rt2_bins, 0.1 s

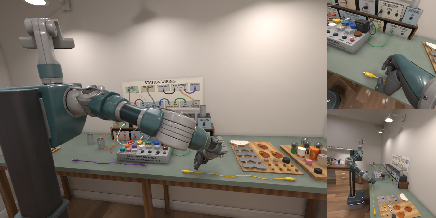R 297 -532 45, 1 45 -89, 100 -1 1, 14, tips 17 26 106, 17 67 108, 6 43 74, -10 40 66, -21 39 59. Base. Camera -465 -539 529, 96 20 -21, 19 -98 -6

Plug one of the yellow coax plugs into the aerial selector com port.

0 128 136 121 128 128 128 218 128 128 128 128 128 128 128 128 128 128 128 128 128 128 128 128 128 128
